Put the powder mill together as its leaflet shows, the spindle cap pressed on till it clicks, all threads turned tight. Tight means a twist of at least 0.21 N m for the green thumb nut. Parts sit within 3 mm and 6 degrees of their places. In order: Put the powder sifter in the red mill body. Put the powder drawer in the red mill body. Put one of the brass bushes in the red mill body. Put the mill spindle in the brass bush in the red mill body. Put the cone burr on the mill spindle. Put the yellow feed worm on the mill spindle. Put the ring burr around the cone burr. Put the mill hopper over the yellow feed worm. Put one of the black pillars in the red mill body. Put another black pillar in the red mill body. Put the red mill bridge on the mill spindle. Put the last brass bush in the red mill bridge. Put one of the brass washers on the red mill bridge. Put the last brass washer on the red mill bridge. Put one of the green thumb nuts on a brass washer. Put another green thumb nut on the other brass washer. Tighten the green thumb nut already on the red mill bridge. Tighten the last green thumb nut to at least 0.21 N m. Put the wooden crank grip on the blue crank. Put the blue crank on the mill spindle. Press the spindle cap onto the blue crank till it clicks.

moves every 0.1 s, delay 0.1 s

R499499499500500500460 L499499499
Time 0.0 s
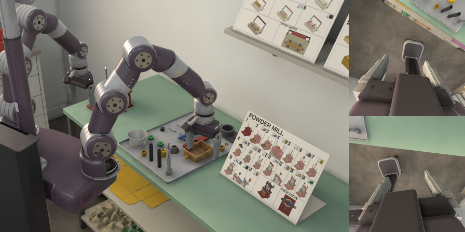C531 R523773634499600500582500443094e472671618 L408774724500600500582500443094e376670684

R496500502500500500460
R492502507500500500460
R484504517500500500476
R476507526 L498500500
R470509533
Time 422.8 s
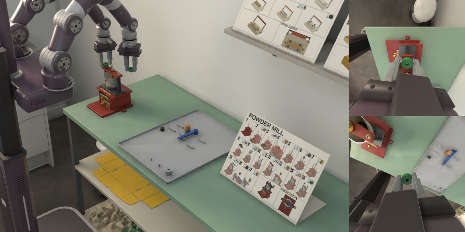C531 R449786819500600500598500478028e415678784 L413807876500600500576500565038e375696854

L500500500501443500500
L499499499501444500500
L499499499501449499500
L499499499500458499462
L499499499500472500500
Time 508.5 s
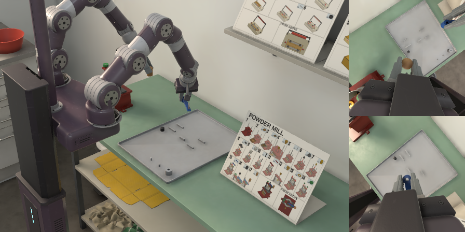C531 R510796772490588546597499523023e483689718 L473782809547588494488500401027e410680782

R491475487500484500500
R494483492500489500500
R497491496
R499496499500498500500
hold
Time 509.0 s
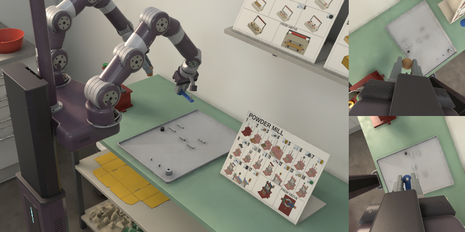C531 R506784765478588541588500547023e481682713 L473782810547588494488500401027e410680782

hold
hold
hold
B499503504
B496513517
B492527535
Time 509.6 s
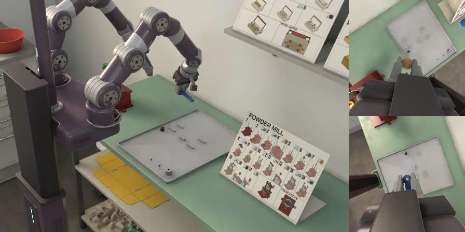C531 R505784767477588541588500548023e479682716 L472782810546588495489500401027e407680783

B489539550
B487545557
B487544555
B490536546
B494521528
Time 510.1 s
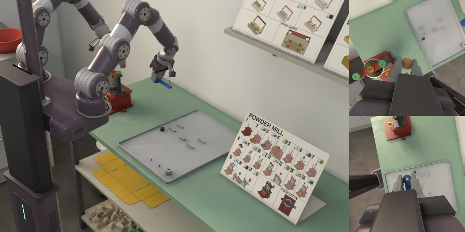C531 R471784799471589536577500563023e457682743 L431782836548588503507499400027e373680796

B498511515
B503513518
B507526534
B509538549
B510545557
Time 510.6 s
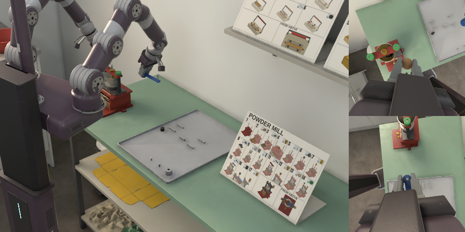C531 R460784813466588534571500571023e445683761 L416782845545589509517501401027e357681805

B510543555
B508534544
B505520526
hold
hold
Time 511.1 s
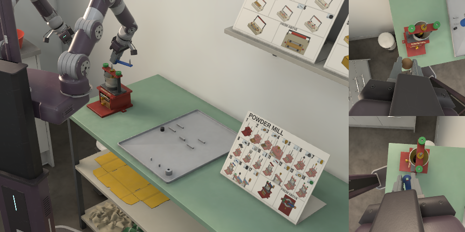C531 R428784841463589527559500581023e430682781 L380782867545588515532499405027e336680813

hold
hold
hold
hold
hold
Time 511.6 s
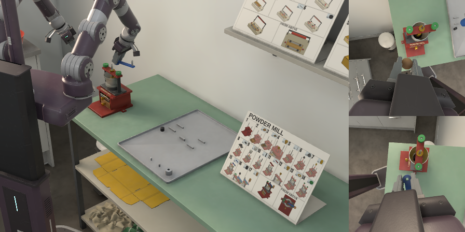C531 R430784840462588528559500581023e430683782 L382782866545588515532500405027e336680814

hold
hold
hold
R497500504504501499500
R495500509509502498500
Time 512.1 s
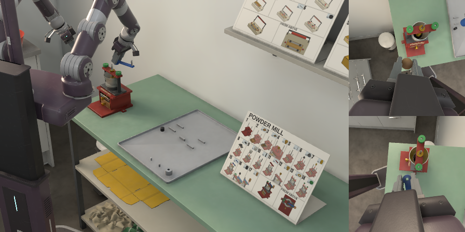C531 R430784840462588529559499580023e430682781 L382782866545588515532500405027e336680814

R493501516516503497500
R493502521521505495500
R495503522520506490500
R496503521517507486500
R497503518513507484500
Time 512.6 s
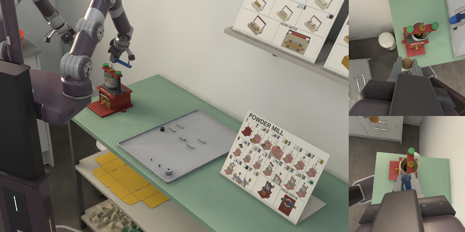C531 R427786849472580553563473573023e427682783 L382782866545588515532500405027e336680814

R498503512506506484500
R499502509500506485500
R499502508498506485500
R499502508498505485500
R495505510492504489500
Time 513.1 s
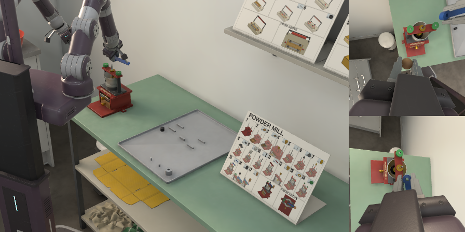C531 R427788857500578562559450563023e417683786 L382782866545588515532500405027e336680814

R489509516483501497500
R487510517480499506500
R489507514486498512500
R489503510492497516500
R490501508495496517500
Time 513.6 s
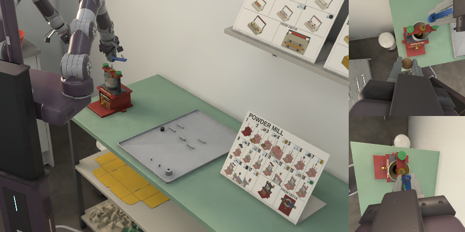C531 R422793865498592540560469574023e415691794 L382782866545588515532500405027e336680814

R490501508495495518500
R490502509494496518500
R491502509494497516500
R494501506496498512500
R497500503498499507500
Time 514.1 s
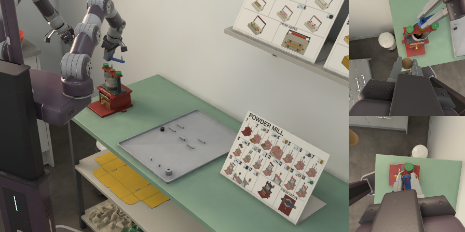C531 R416794870468590529560496580023e421702799 L382782866545588515532500405027e336680814

hold
hold
hold
hold
hold
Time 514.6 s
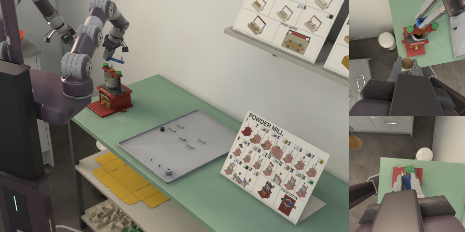C531 R416794871464589528560500580023e422704799 L382782866545588515532500405027e336680814

hold
hold
hold
hold
R500499498
R502500496500500499500
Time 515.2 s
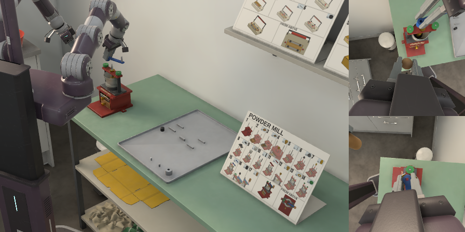C531 R416794871464589528560500580023e422704799 L382782866545588515532500405027e336680814

R504501495500500498500
R505501495
R504501494500500498500
R504501494500500498500
R504500495500500498500
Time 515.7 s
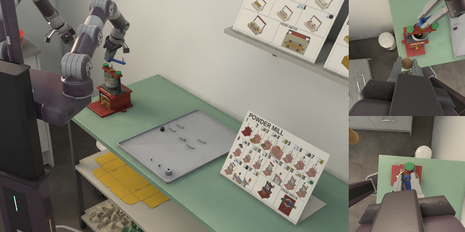C531 R418795869466590528560498580023e422702799 L382782866545588515532500405027e336680814

R504500495501500498500
R504501495501500498500
R504501495500500498500
R504501495500500498500
R504501494500500498500
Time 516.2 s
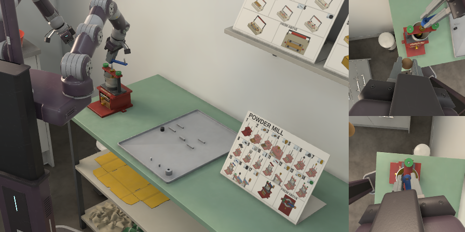C531 R420796867470591528560495580023e423701798 L382782866545588515532500405027e336680814

R503501495500500498500
R501501497
R500502498500501498500
R500502499
R499502499501500499500
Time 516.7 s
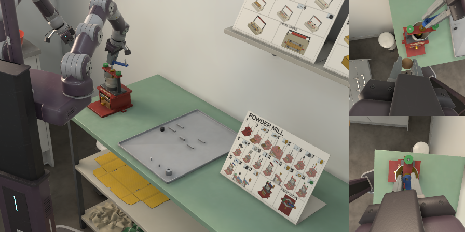C531 R421798866473592528560493579023e422700798 L382782866545588515532500405027e336680814

R498503498
R498503498
R499502499
R500503499
R500503499
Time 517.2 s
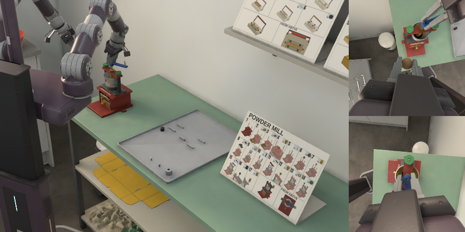C531 R421800866473592529560493580023e422701798 L382782866545588515532500405027e336680814

R500503499
R500502498500500502500
R500501498499500504500
R501501499499500505500
R501502499499500505500
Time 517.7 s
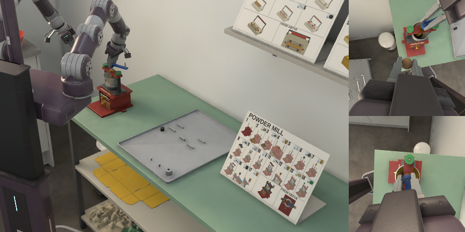C531 R421801866470591528560495580023e423703799 L382782866545588515532500405027e336680814

R501502499500500504500
R501501499500500503500
R501501498500500503500
R501502498
R500503499500500501500
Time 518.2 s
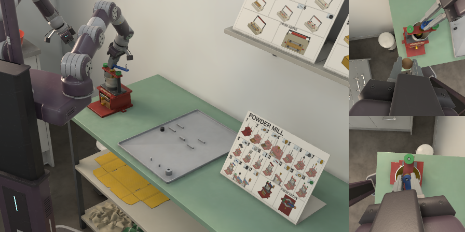C531 R421803866463589528560500580023e426706799 L382782866545588515532500405027e336680814

R500504499
R500505499
R500504499
hold
hold
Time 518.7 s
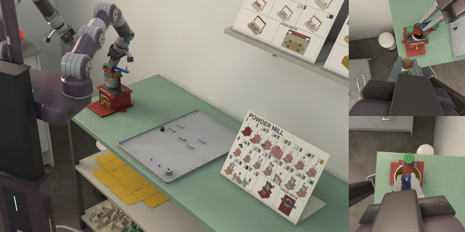C531 R422805866463589528560500580023e426708800 L382782866545588515532500405027e336680814

R499500498500501500500
R500500499500506500500
R500500499500511500500
R500500499500518500500
R500499499500522500500
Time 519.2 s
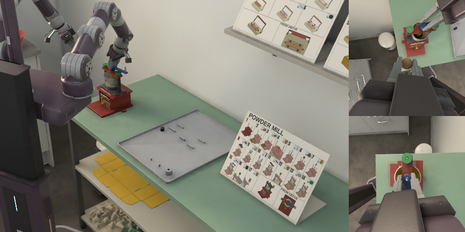C531 R422805866468589533572501569023e425705799 L382782866545588515532500405027e336680814

R500499499500519500500
R500499499500513500500
R500499499499507500500
R500499499500502500510
hold
